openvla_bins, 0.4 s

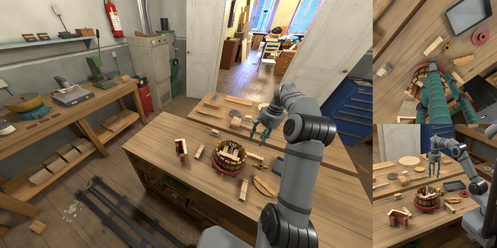R 417 88 724, 0 74 67, 87 32 -36, 56. Base. Camera 761, 0 -75 -66

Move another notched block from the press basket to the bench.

59 138 113 127 167 163 112 128 128 128
